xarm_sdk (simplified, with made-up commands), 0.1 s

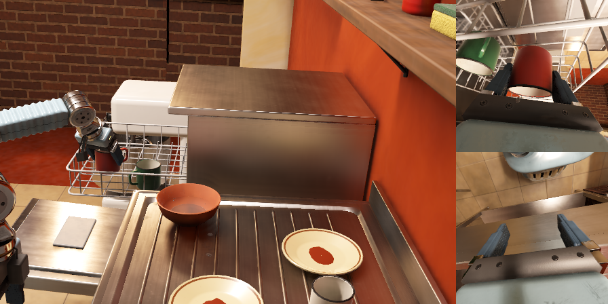R 313 -138 942, 0 0 -100, 0 100 0, 94. L 316 597 897, 19 53 -83, -94 33 0, 73. Camera 646 -794 1529, 1 92 -39, 100 1 5
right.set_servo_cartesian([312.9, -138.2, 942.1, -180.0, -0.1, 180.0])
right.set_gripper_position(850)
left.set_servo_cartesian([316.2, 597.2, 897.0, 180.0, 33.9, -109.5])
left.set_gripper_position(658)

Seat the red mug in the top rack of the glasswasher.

right.set_servo_cartesian([312.9, -138.1, 942.1, -180.0, -0.1, 180.0])
left.set_servo_cartesian([316.5, 596.7, 874.2, 180.2, 33.6, -109.3])
left.set_gripper_position(570)
